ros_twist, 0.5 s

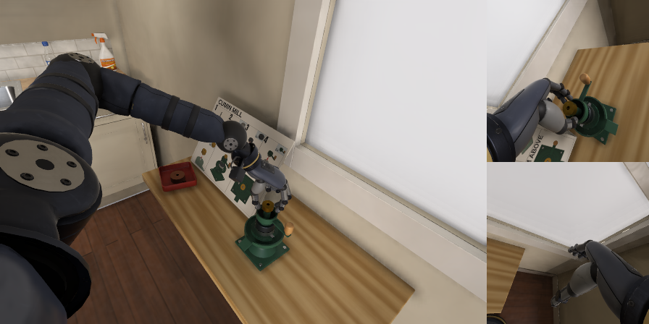R 546 17 549, 0 0 -100, 100 0 0, 96, tips 15 -12 123, 21 106 124, 4 106 125, -13 107 122, -28 104 102. L 441 431 176, -1 0 -100, -93 36 1, 36, tips 15 -21 124, 24 -73 126, 6 -73 125, -10 -41 65, -22 -40 59. Camera 195 12 661, 30 75 -59, 94 -34 5

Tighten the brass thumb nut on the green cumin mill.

right_twist: {linear: {x: 0.000, y: 0.000, z: 0.000}, angular: {x: 0.00, y: 0.00, z: 0.00}}
right_gripper: {position: 0.096}
right_thumb: {thumb_x: 0.000, thumb_y: 0.000, thumb_z: 0.000}
right_index: {index_x: 0.000, index_y: 0.000, index_z: 0.000}
right_middle: {middle_x: 0.000, middle_y: 0.000, middle_z: 0.000}
right_ring: {ring_x: 0.000, ring_y: 0.000, ring_z: 0.000}
right_little: {little_x: 0.000, little_y: 0.000, little_z: 0.000}
left_twist: {linear: {x: 0.001, y: -0.001, z: 0.000}, angular: {x: 0.01, y: 0.00, z: 1.16}}
left_gripper: {position: 0.037}
left_thumb: {thumb_x: 0.000, thumb_y: 0.000, thumb_z: 0.000}
left_index: {index_x: 0.000, index_y: 0.000, index_z: 0.000}
left_middle: {middle_x: 0.000, middle_y: 0.000, middle_z: 0.000}
left_ring: {ring_x: 0.000, ring_y: 0.002, ring_z: 0.002}
left_little: {little_x: 0.000, little_y: 0.000, little_z: 0.000}
